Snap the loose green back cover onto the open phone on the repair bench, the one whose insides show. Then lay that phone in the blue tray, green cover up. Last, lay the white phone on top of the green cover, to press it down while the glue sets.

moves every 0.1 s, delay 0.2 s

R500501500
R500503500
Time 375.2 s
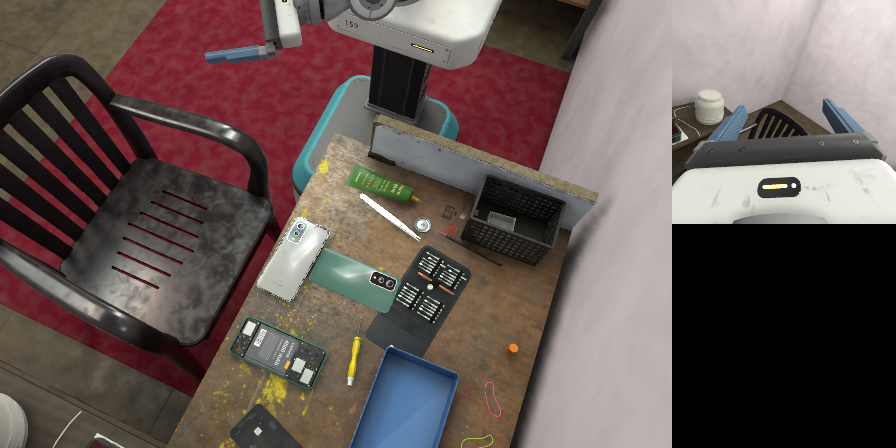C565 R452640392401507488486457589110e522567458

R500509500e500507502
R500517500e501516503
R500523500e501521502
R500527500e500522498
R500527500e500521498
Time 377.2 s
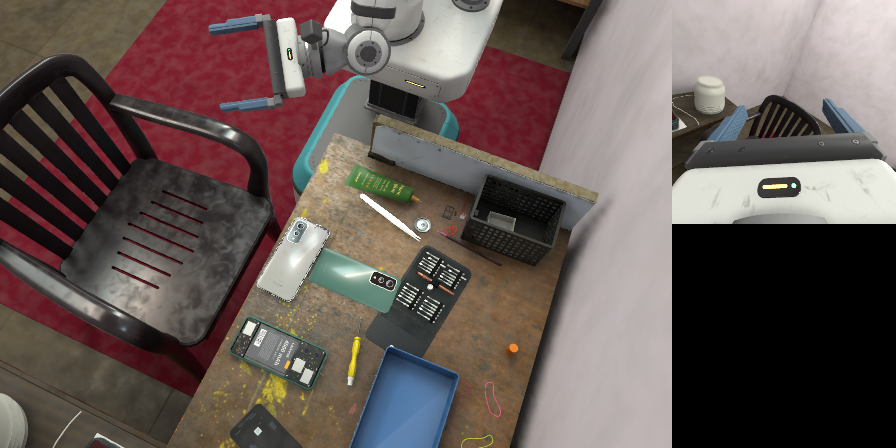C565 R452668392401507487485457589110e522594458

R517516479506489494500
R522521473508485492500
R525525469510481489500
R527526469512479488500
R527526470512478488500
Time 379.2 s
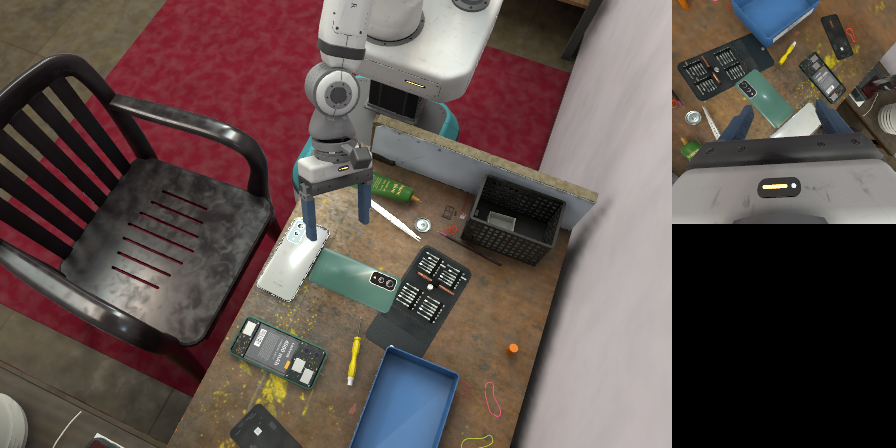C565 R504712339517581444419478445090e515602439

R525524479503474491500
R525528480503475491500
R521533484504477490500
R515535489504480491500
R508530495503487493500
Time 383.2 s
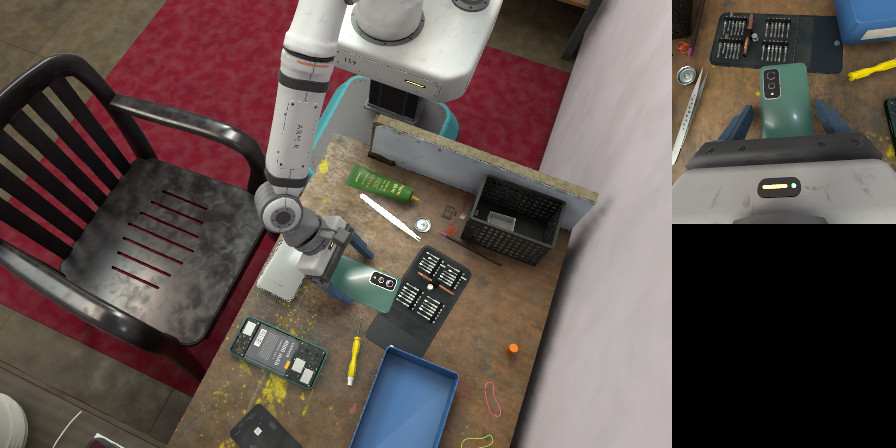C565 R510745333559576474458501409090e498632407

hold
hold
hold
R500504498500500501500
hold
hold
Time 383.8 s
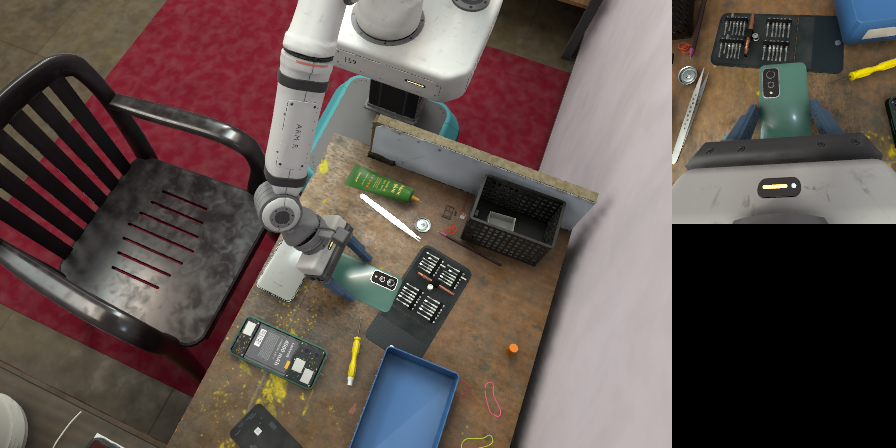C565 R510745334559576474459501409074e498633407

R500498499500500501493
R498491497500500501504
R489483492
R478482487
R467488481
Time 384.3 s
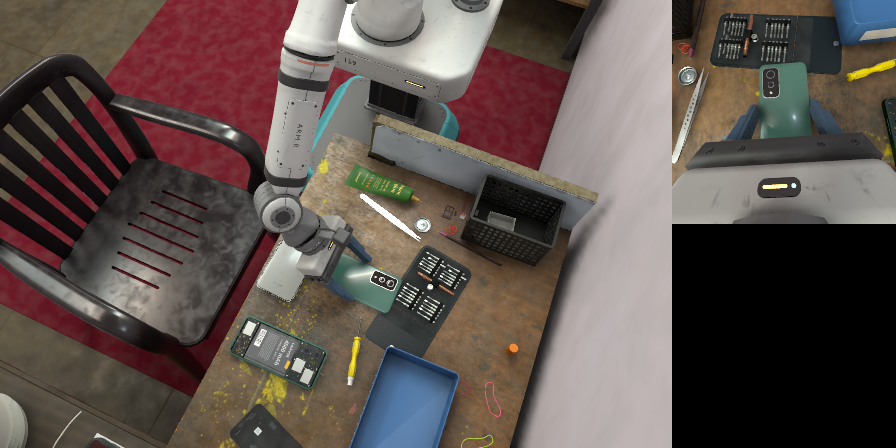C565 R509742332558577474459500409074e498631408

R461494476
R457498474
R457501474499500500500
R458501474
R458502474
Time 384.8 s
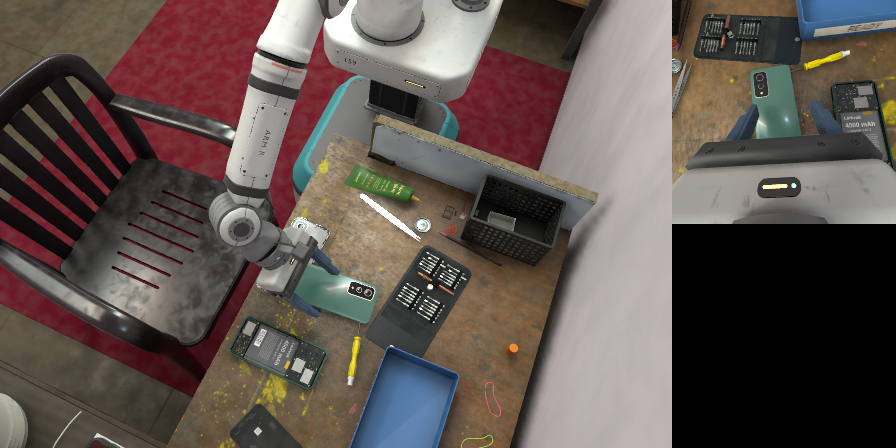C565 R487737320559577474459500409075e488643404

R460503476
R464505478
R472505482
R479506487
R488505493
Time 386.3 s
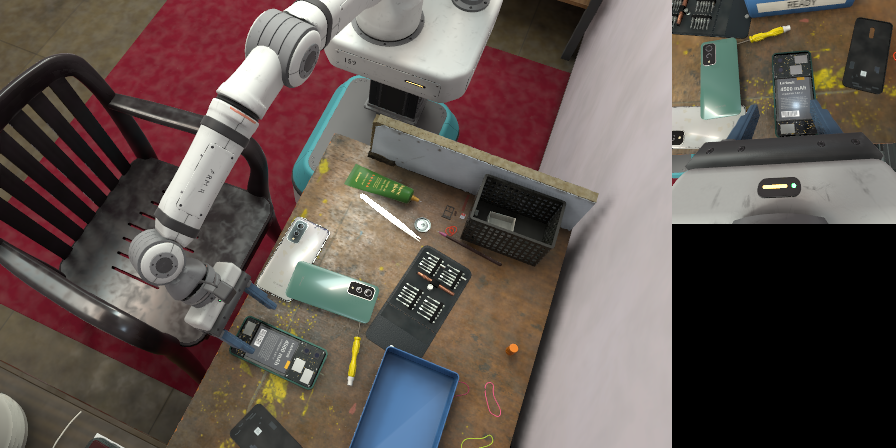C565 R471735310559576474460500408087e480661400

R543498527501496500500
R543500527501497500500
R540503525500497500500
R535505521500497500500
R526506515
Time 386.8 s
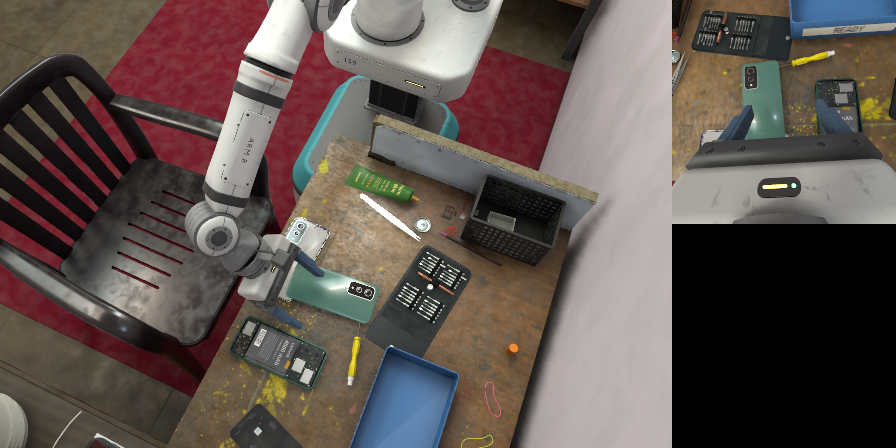C565 R492734322560577477465499406090e490639406

R516507510
R508505506
hold
hold
hold
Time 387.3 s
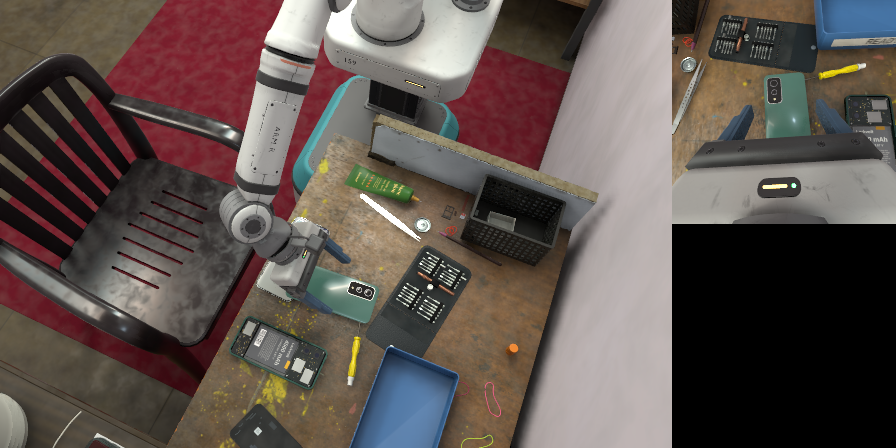C565 R500736327560577478466500406090e494635407

R500506500
R500512500500500501500
R500515499
R500514499
R500511500
R500508500
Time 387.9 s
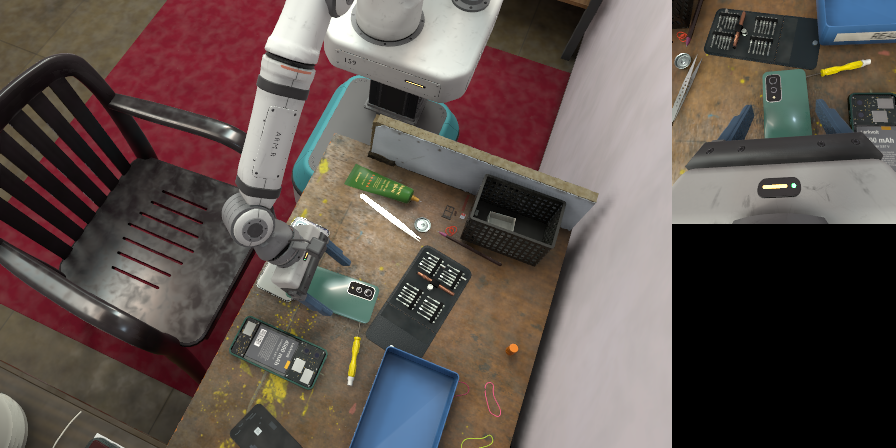C565 R500741327560577478466500406090e493638405

hold
hold
R500501500
hold
R500501500501500500479
hold
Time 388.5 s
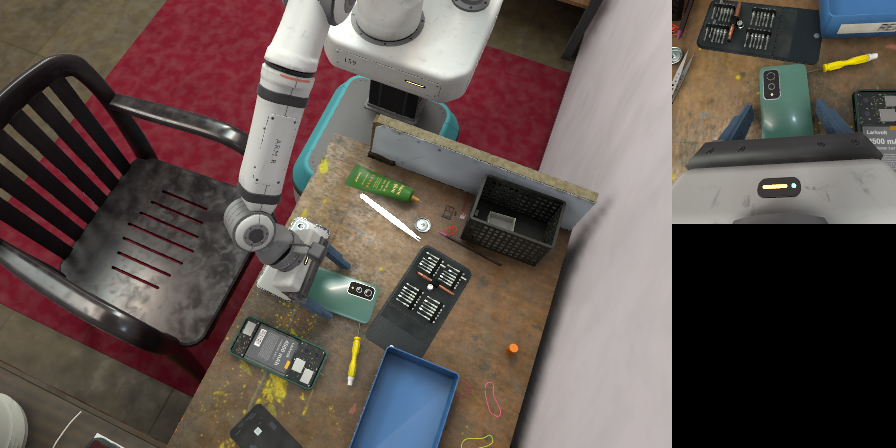C565 R500743327560577478466500406090e493639404

hold
hold
hold
hold
R500500500
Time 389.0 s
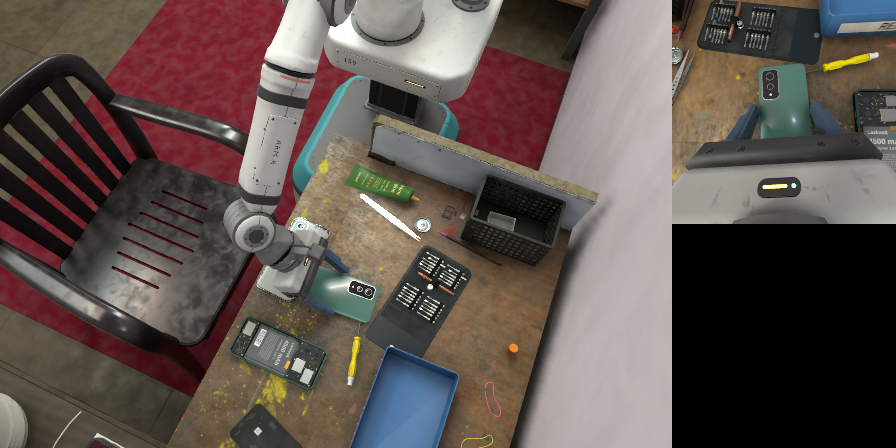C565 R500743327560577479466500406074e493639404

R498494499500500500493
R494487497500500500504
R482485489
R469488481500501500500
R459494475500503500500
R454498473499504500500
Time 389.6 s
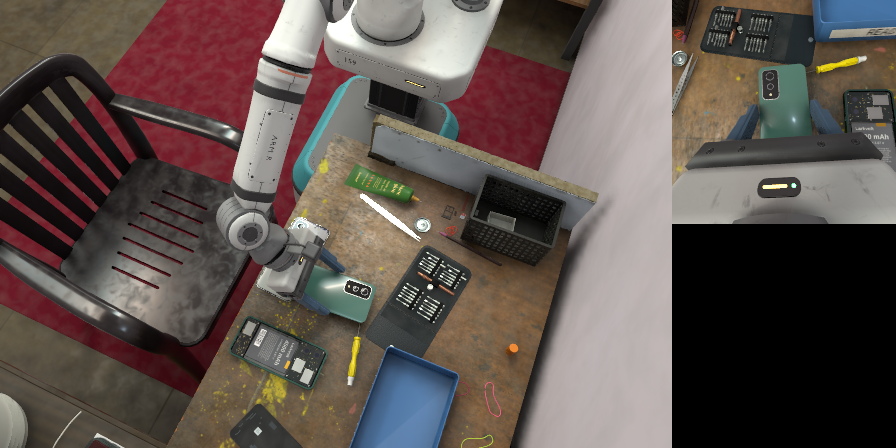C565 R494738323560577479466500406074e490641404

R454501472499504499500
R455504472499504499500
R462506477499503500500
R471506482499502500500
R481505488
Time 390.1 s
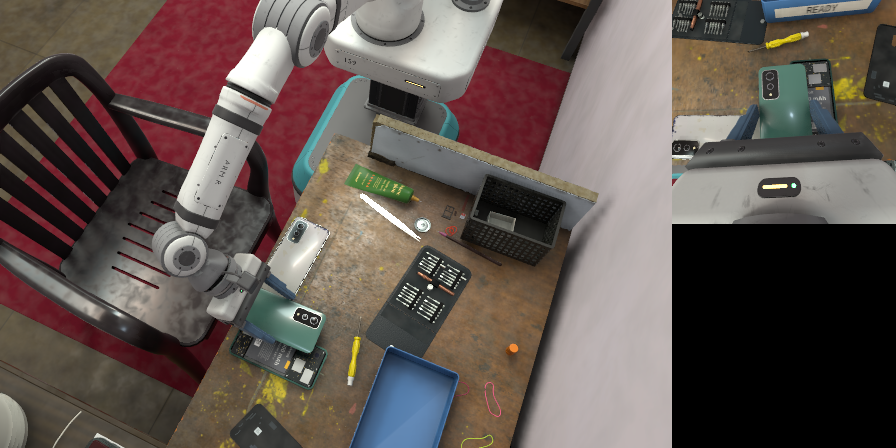C565 R469738308559577475460500408074e479664399

R489506493
R496503497
hold
hold
R500501500
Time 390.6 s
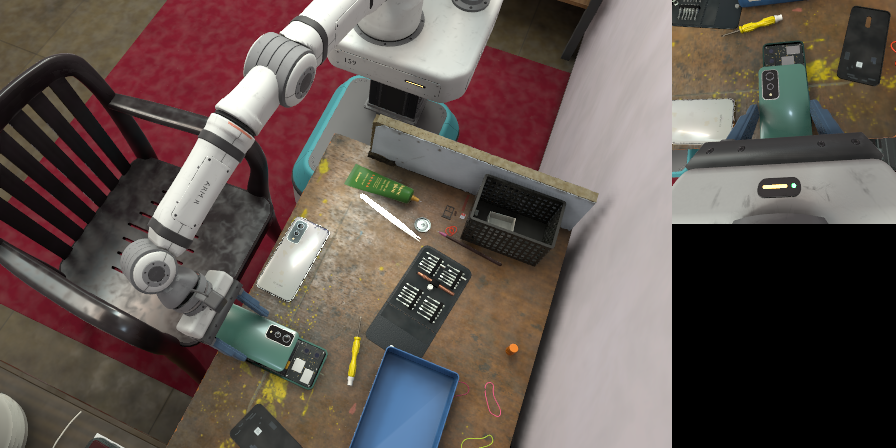C565 R463739305559576474459500409074e476677398

hold
hold
R506501497
R513502493
R522502489
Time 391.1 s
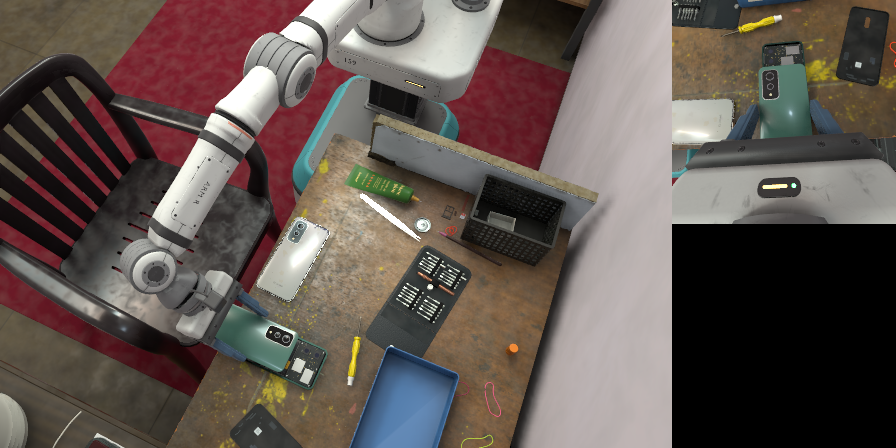C565 R463739305559576474459500409074e476677398

R526503488500501500500
R523506489
R516508491
R509509495
R504507498
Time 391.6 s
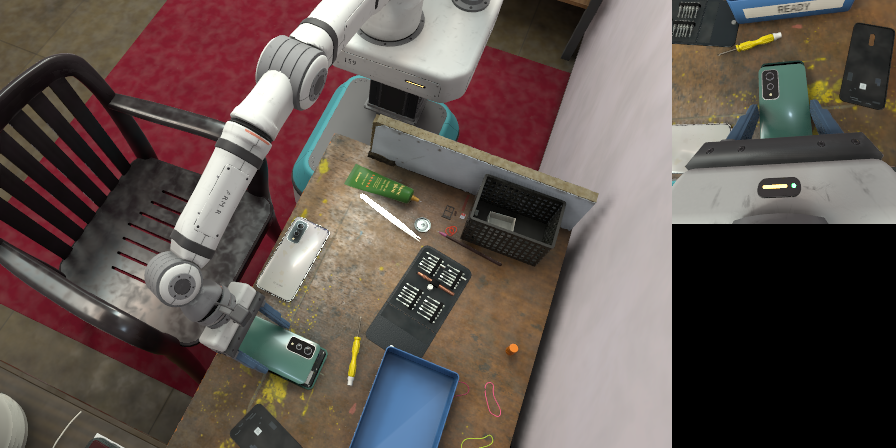C565 R475742298558577473459500409074e482677395

hold
hold
R499503500500500500510
R499503500500500500507
hold
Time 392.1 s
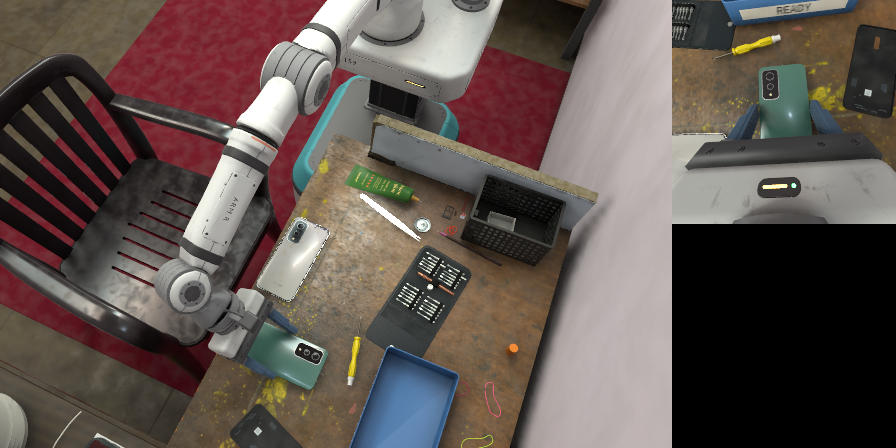C565 R476743298559576473458500409074e482678394

hold
R500502500
R500499500
R500496500
R500494500
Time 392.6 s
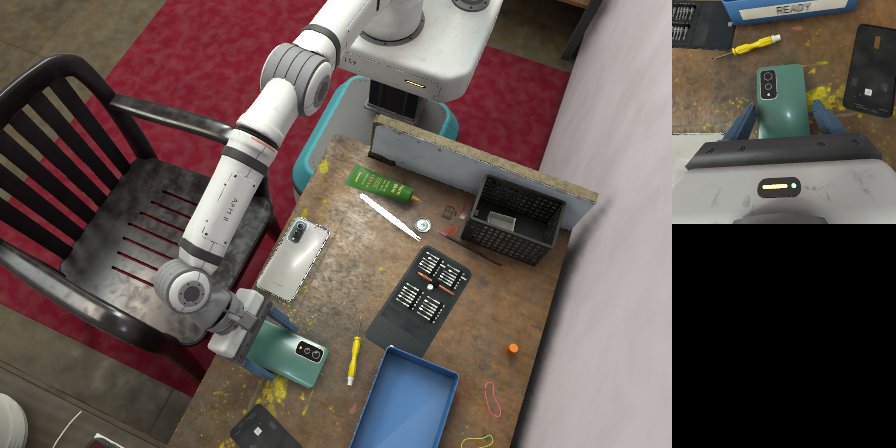C565 R476743298559576474458501409081e482678394

R500496500
hold
hold
R500500501500500500477
hold
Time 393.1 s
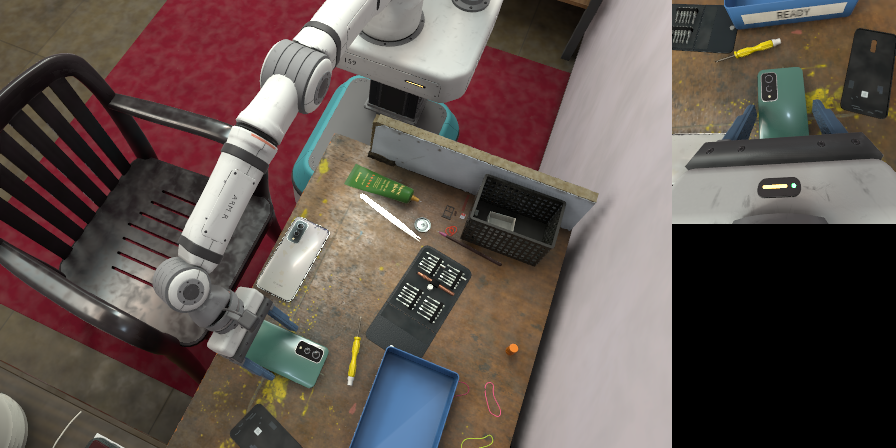C565 R476741298559576473458500409081e483676394

hold
hold
hold
R500501500
hold
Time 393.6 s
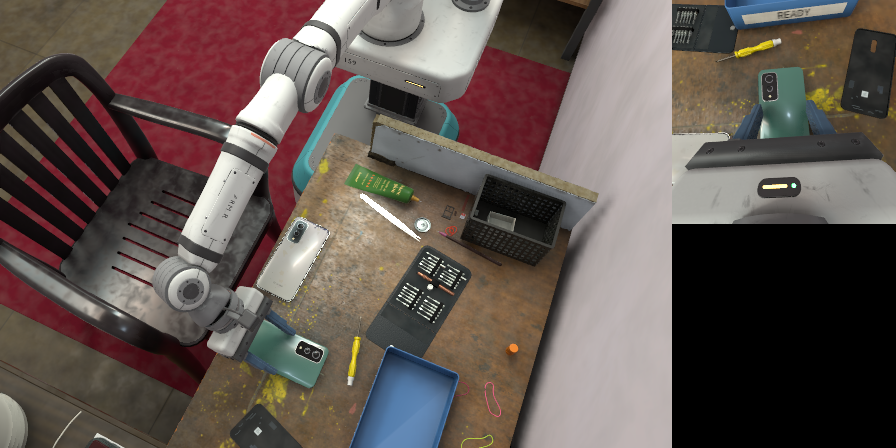C565 R476741298559576473458500409058e483676394

R500504500
R500506500
R500508500
R500508500
R500508500
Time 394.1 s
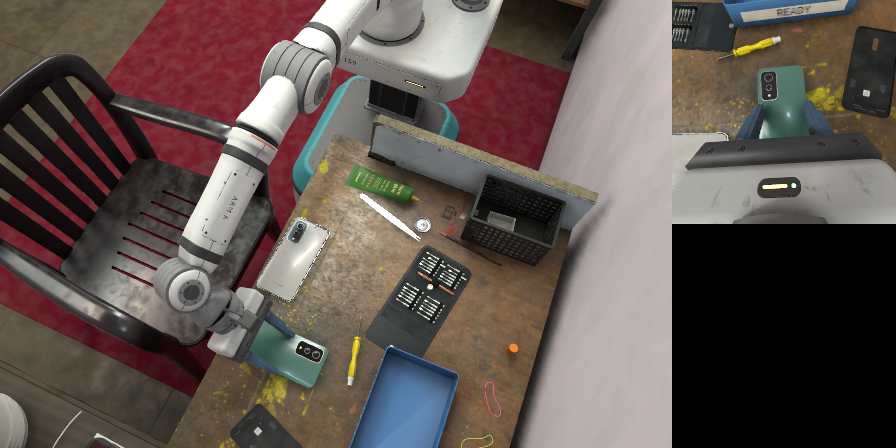C565 R476742298559576473458500409058e482677394

R500511500
R500513500
R500515500
R500515500
R500514500
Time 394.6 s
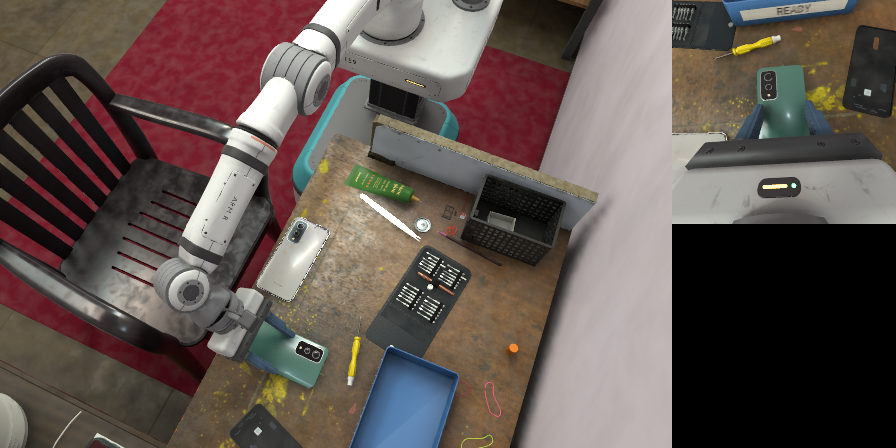C565 R476743298559576473458500409058e482679394

R500509500
R500504500
R500500500
R500497500
R500496500
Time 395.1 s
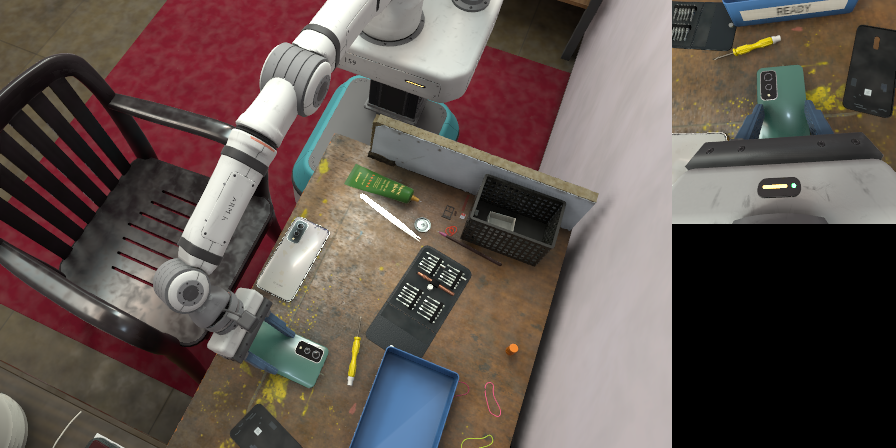C565 R476742298559576473458500409058e482678394

hold
hold
hold
R500501500500500500528
hold
hold
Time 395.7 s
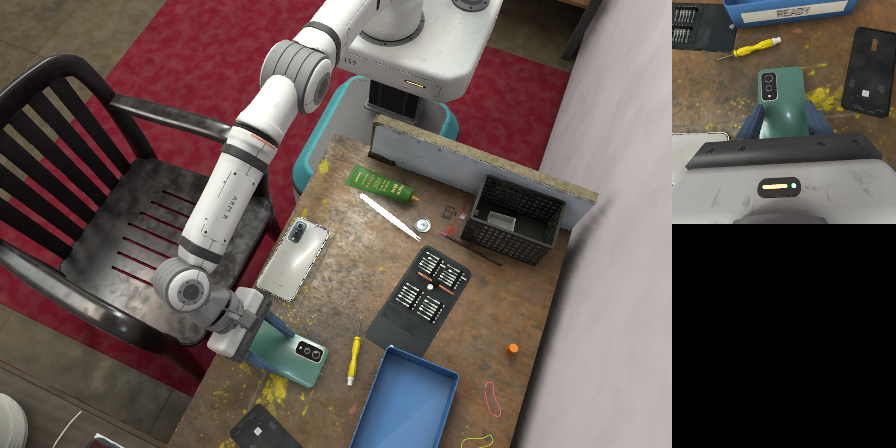C565 R476741298559576473458500409058e482677394

hold
hold
hold
R500503500
R500506500
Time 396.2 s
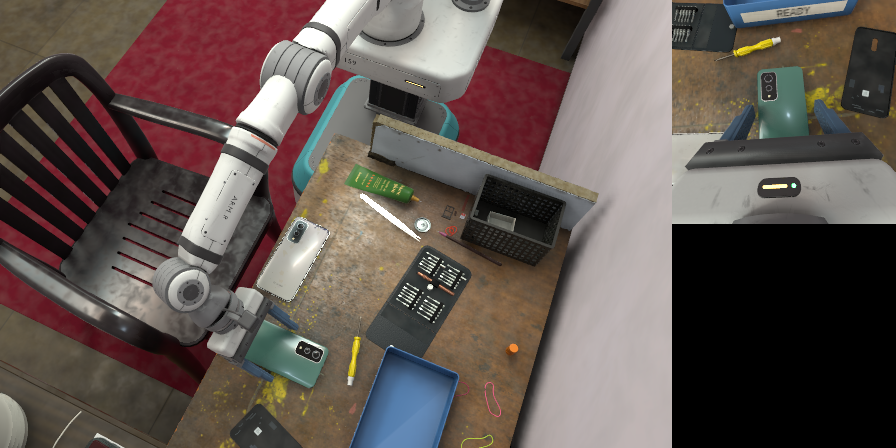C565 R476741298559576473458500409086e482677394

R500508500
R500506500
R500504500500500500482
hold
hold
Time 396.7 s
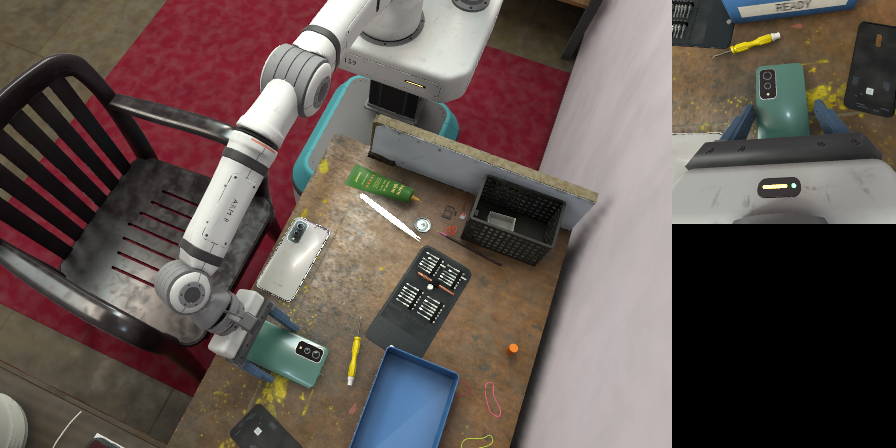C565 R476744298559576473459500409086e482679394

hold
hold
hold
R500496501
R500489501500500501490
R504478497498503498500
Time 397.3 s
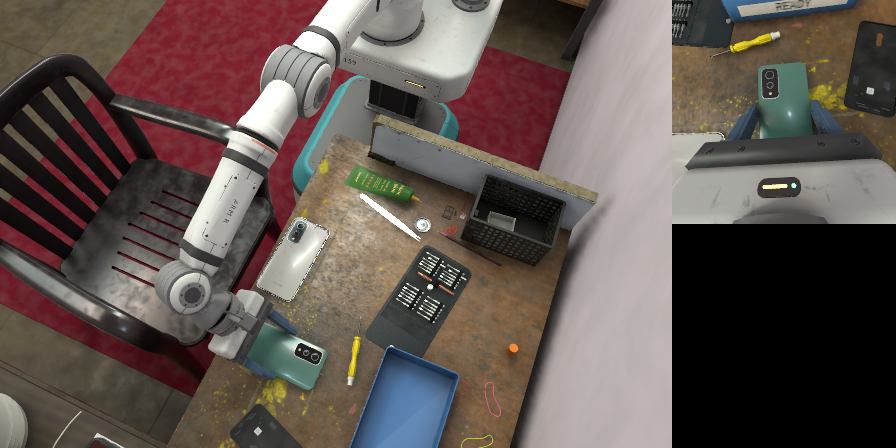C565 R476744298559576473459500409075e482678394

R510470493495509494500
R516470489492515490500
R522475485491519489500
R525484482491522489500
R524490482493525491500
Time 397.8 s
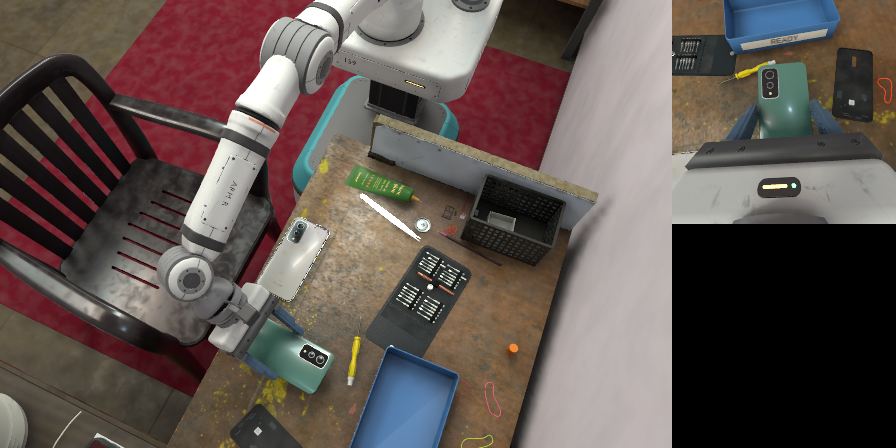C565 R481731294560568458444498417075e485659398

R523495483495526493500
R521497484497527495500
R520499485499527497500
R520499486501527499500
R520500486503527500500
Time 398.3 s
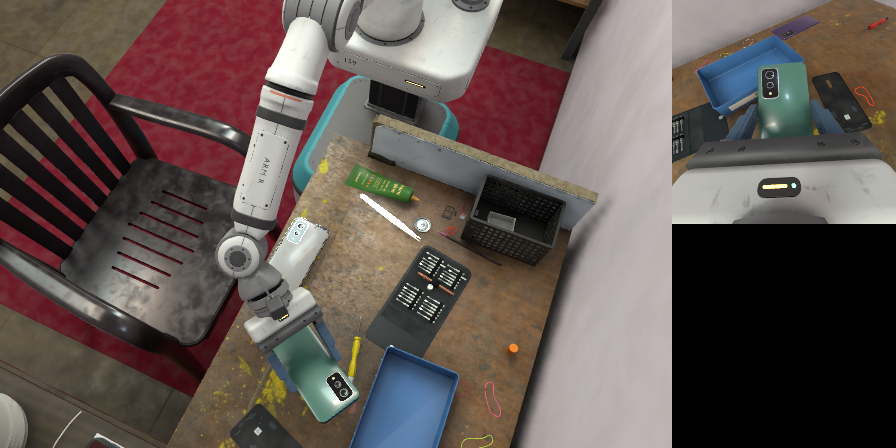C565 R494727284537555425410501456075e498643400

R520500486504527500500
R522501486506525503500
R526502486508522509500
R530501484509520510500
R532501484509521505500
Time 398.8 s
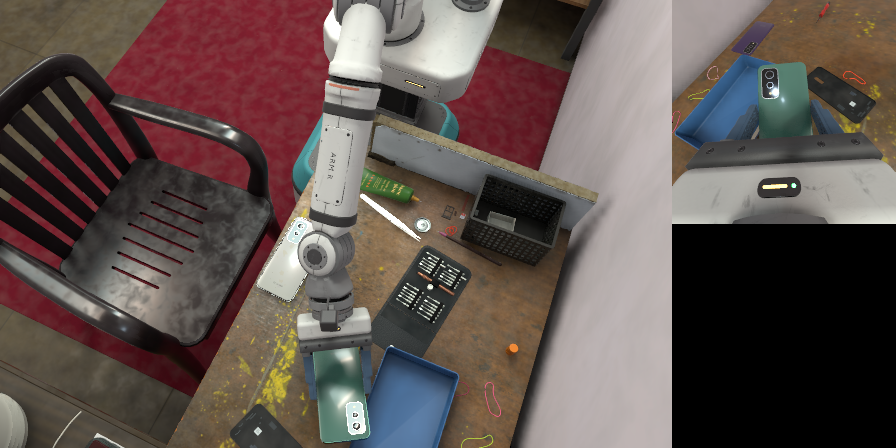C565 R505728277497563422400497501075e517639398

R533503484508521498500
R534505484507519493500
R531506487506515492500
R524507490504509493500
R515505494501504496500
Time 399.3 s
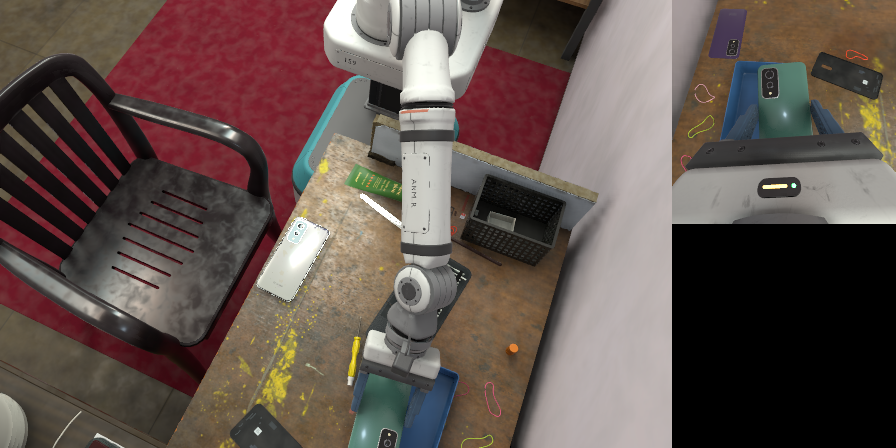C565 R521730269474575439407497535075e532651391

hold
hold
R500500500500500500500
hold
hold
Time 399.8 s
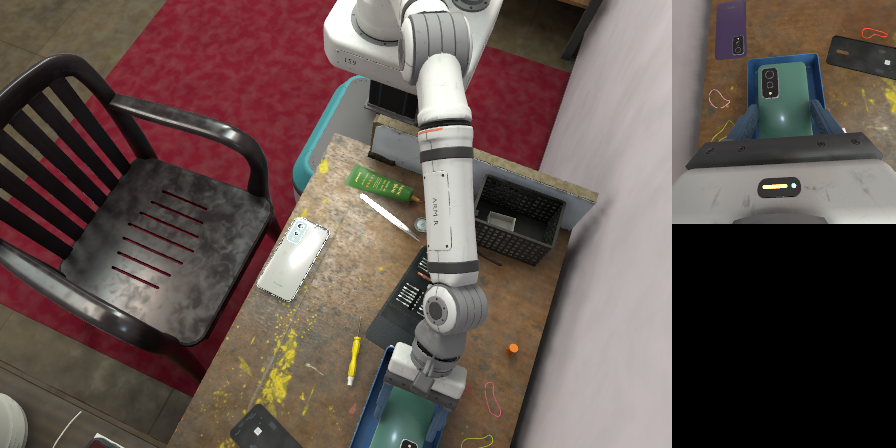C565 R525731268475576441408500539075e534655389

R499506500
R498514500
R498522500
R499524501500499500500
R500520501
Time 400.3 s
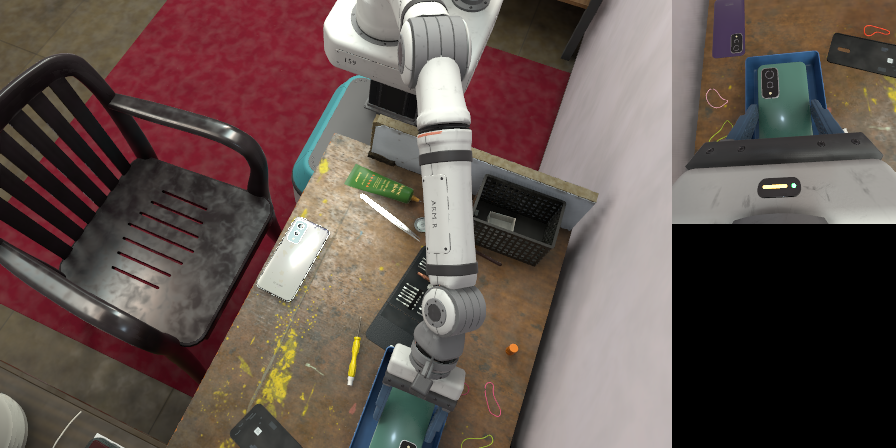C565 R525735267475577441408500539075e534658388

R500515500
R500510500
R500507501
R500504501
hold
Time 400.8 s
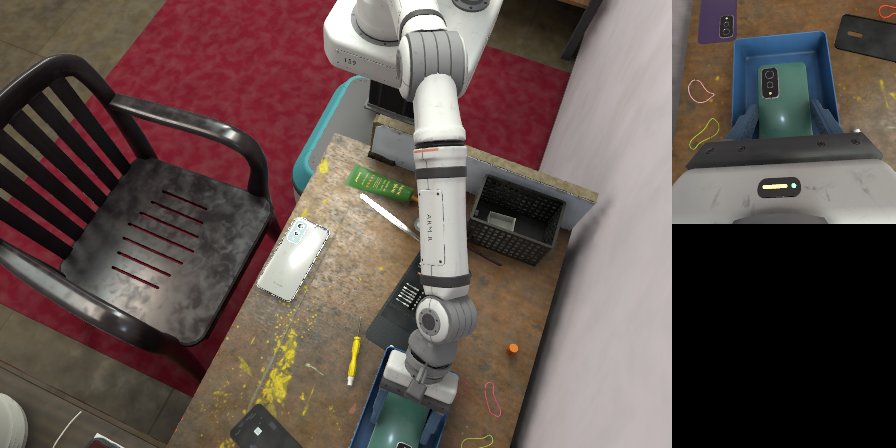C565 R525743267475577441408500538075e534662387

hold
R500501500
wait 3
R500501500500500500510
R500501500500500500508
hold
hold
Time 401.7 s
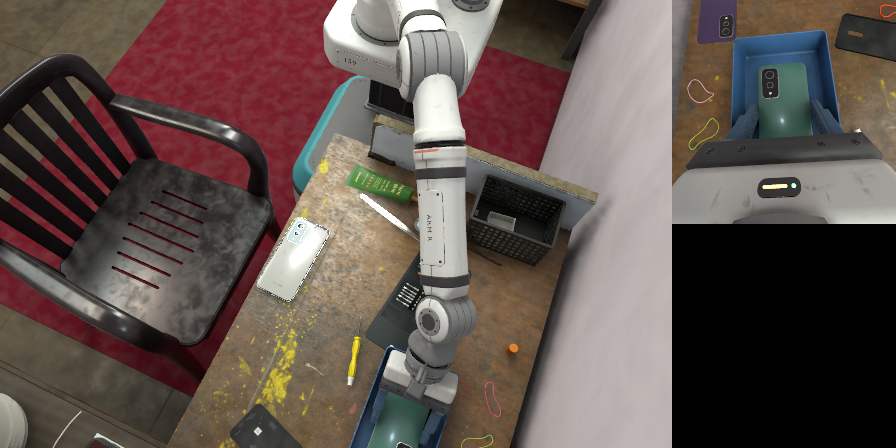C565 R525743267475576440408500538085e534662387

R500499501
R500493501
R498484503
R494474510
R488471520
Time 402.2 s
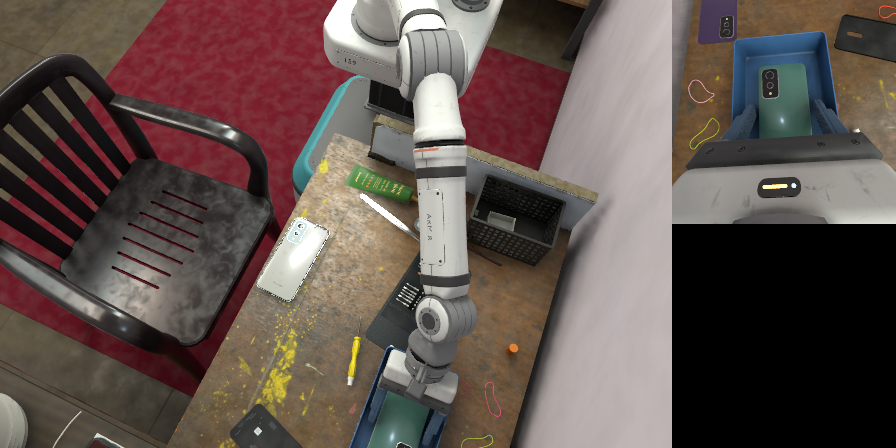C565 R524740268475576440408500538083e534659388

R480477533500501500500
R474488542501502499500
R472496545
R471500546501501500511
R471502547501502500500
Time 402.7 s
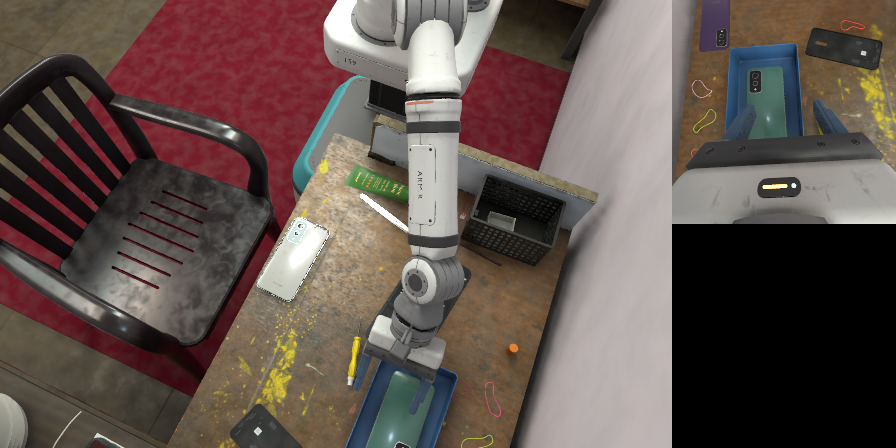C565 R514730285475577441408501540083e528637399

R471502547502502500500
R471502547502502500500
R472502546501502499500
R473502545501502499500
R474503542501502500500
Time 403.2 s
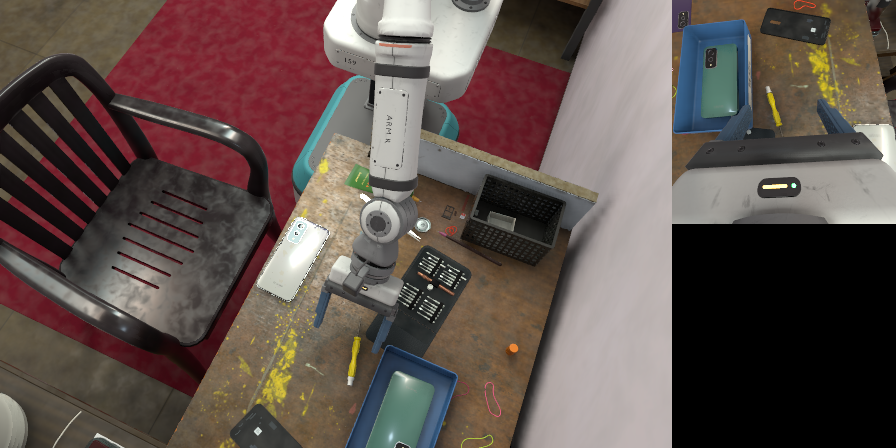C565 R498729310474578443409500542094e521621411

R477503538501502500500
R480504534
R482505531501501500500
R483507528501501500500
R484509525501501500500
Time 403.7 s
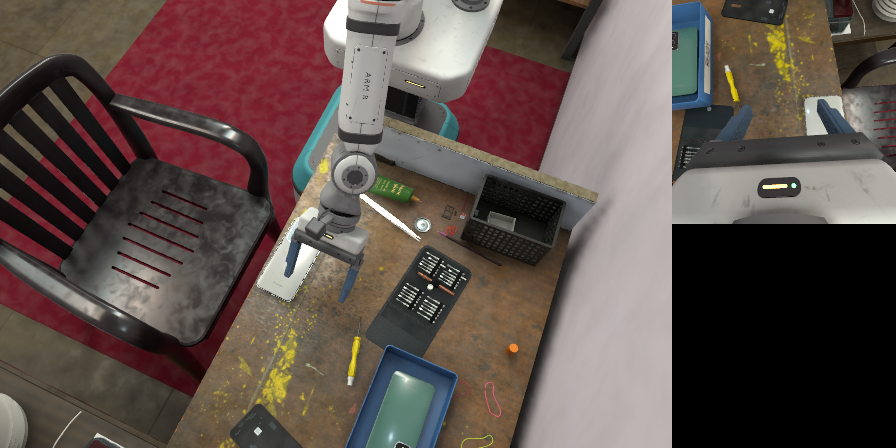C565 R487730329473578444410500544094e515614420

R485511523
R488512520
R490512517500501500500
R493512513
R495509508
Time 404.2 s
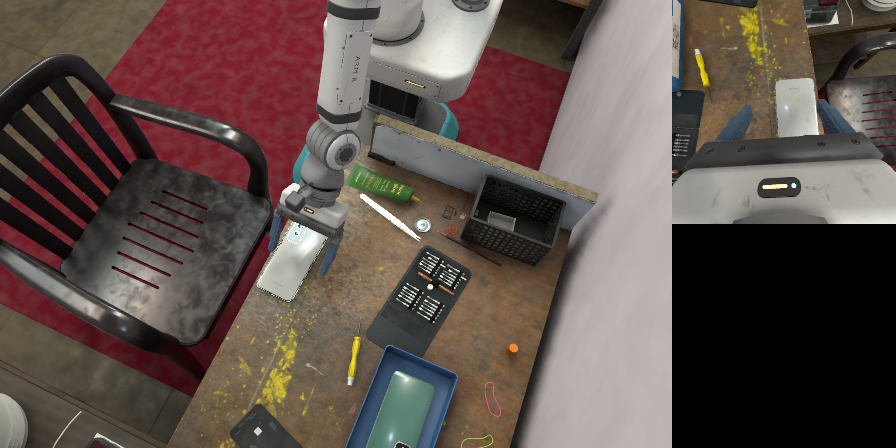C565 R480734341472579445411500545094e511612423

hold
R499502501
hold
hold
R499506499
R498511498
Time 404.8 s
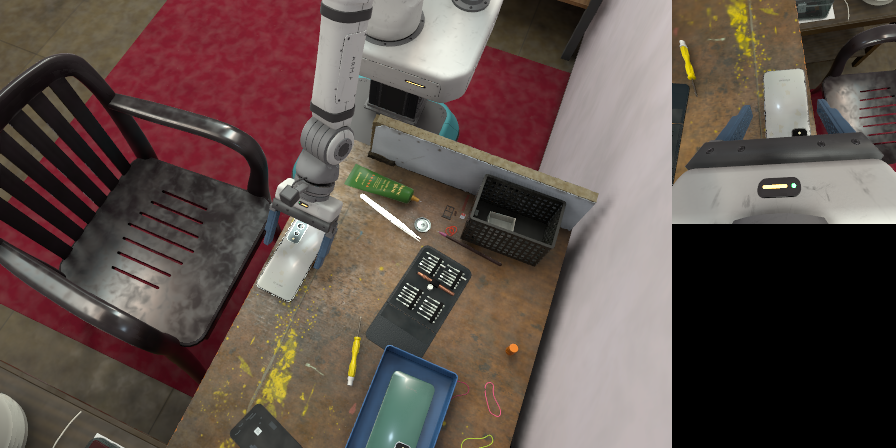C565 R479737343472579445411500546094e510613423

R498515498
R499515499500501500500
R500513500
R500509500
R500506501
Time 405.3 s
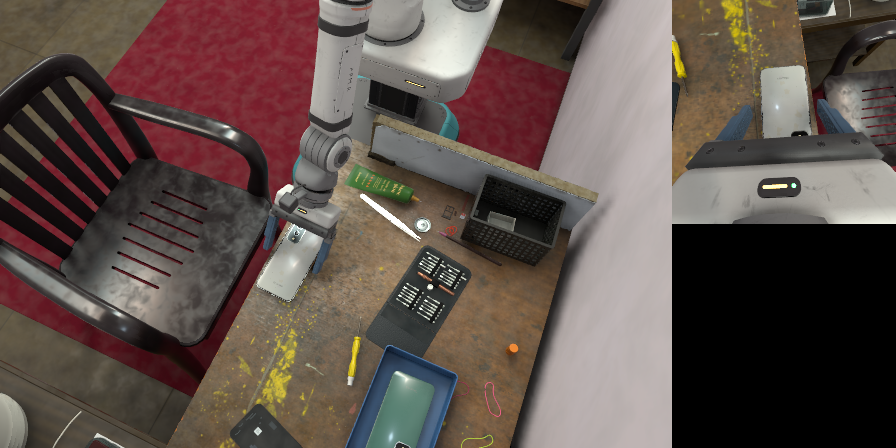C565 R478743342472579445411500547094e508617418

hold
R500501500
hold
R500501500500500500475
hold
hold
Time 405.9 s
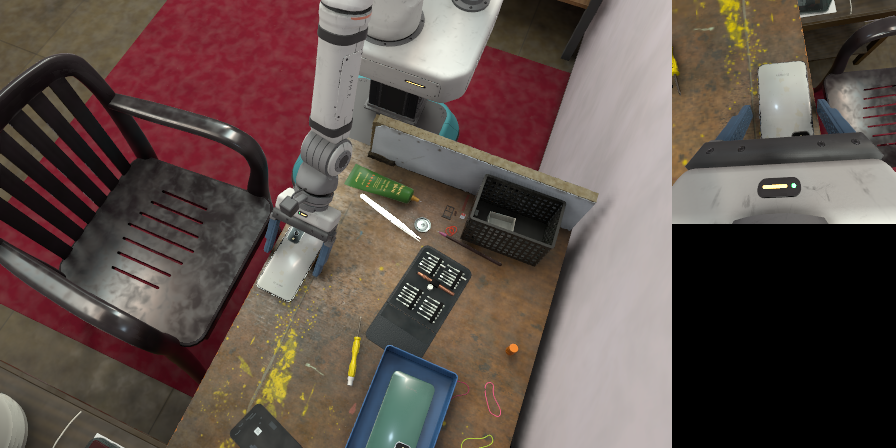C565 R478744342472579445411500547094e508618417

hold
hold
hold
R500499500
R500493500500500500492
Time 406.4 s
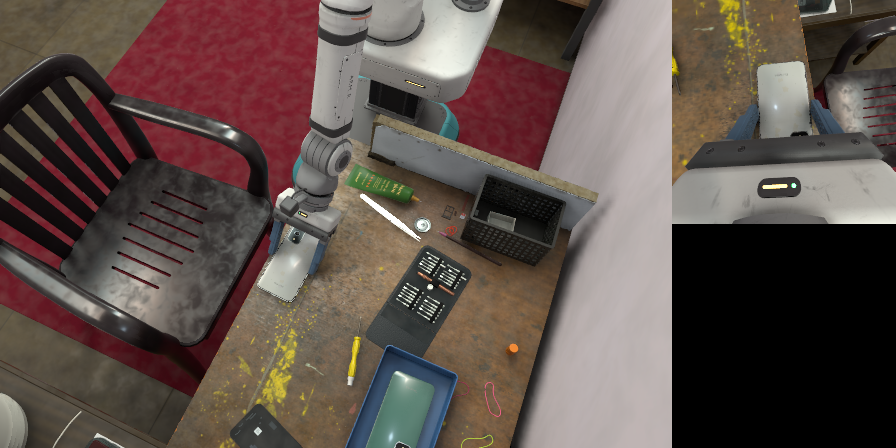C565 R478744342471579445411500547075e508618417

R500484499
R503477496
R506474492500499500500
R508479487
R510485483
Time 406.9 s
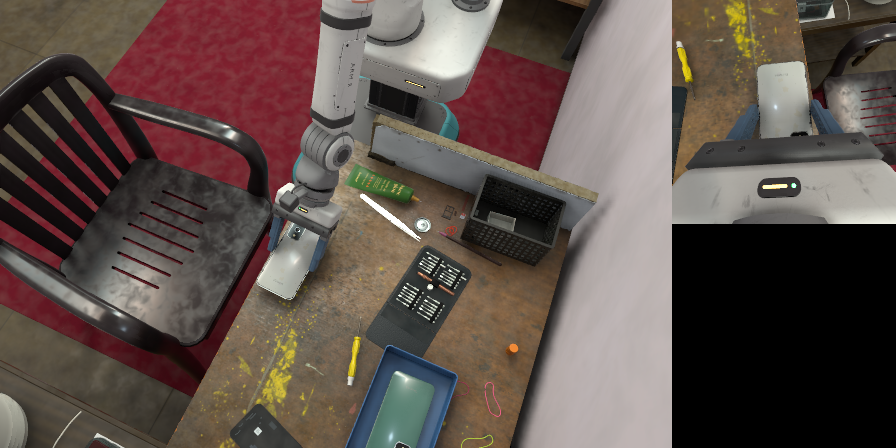C565 R480734339472579445411500546075e510613422

R513491481
R514493479499499500500
R515496477
R516498474
R518499471
